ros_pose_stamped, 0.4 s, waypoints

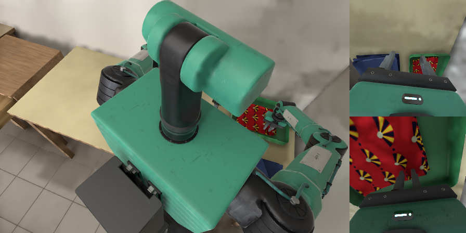R 717 -179 27, -1 0 -100, 24 -97 0, 20. L 504 91 230, 9 2 -100, 98 20 9, 70. Base. Camera -104 -116 1006, 43 34 -84, 67 -75 4
right_pose: {position: {x: 0.7167, y: -0.1792, z: 0.0268}, orientation: {x: -0.993, y: -0.120, z: 0.003, w: 0.001}}
right_gripper: {position: 0.0198}
left_pose: {position: {x: 0.5039, y: 0.0907, z: 0.2299}, orientation: {x: 0.631, y: 0.775, z: 0.036, w: 0.027}}
left_gripper: {position: 0.0704}
base: {forward: 0.0000, left: 0.0000, turn_left: 0.000}

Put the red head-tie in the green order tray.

right_pose: {position: {x: 0.7117, y: -0.1745, z: 0.0805}, orientation: {x: -0.995, y: -0.086, z: -0.040, w: 0.012}}
left_pose: {position: {x: 0.5038, y: 0.0904, z: 0.2300}, orientation: {x: 0.631, y: 0.775, z: 0.036, w: 0.027}}
base: {forward: 0.0001, left: -0.0002, turn_left: 0.000}
